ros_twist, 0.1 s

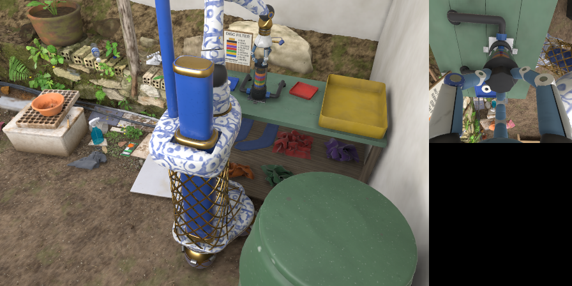R 446 -126 223, 0 0 -100, -89 45 0, 36, tips 0 -25 145, 23 14 145, -22 13 145. Base. Camera -1115 -417 1041, 70 25 -66, 33 -94 0

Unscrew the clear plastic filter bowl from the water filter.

twist: {linear: {x: 0.000, y: 0.000, z: 0.000}, angular: {x: 0.00, y: 0.00, z: 0.68}}
gripper: {position: 0.021}
thumb: {thumb_x: 0.000, thumb_y: 0.000, thumb_z: 0.000}
index: {index_x: 0.000, index_y: 0.000, index_z: 0.000}
middle: {middle_x: -0.004, middle_y: -0.005, middle_z: 0.013}
cmd_vel: {linear: {x: 0.000, y: 0.000}, angular: {z: 0.00}}
